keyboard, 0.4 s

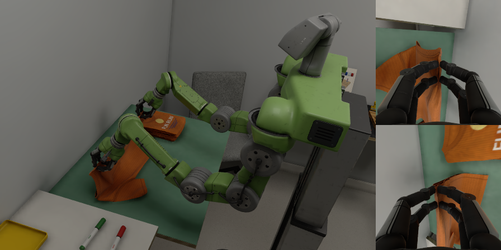R -148 817 1326, -50 85 15, 82 52 -23, 0, tips 18 -10 144, 18 5 143, -18 7 144, -18 -8 144. L -263 817 923, -50 85 14, -82 -52 23, 0, tips 18 9 145, 18 -7 144, -18 -8 144, -18 9 145. Base. Camera 1001, 6 54 84, 99 -10 0

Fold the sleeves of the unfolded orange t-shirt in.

R> d12 f2 s3 L> d11 f2 s4
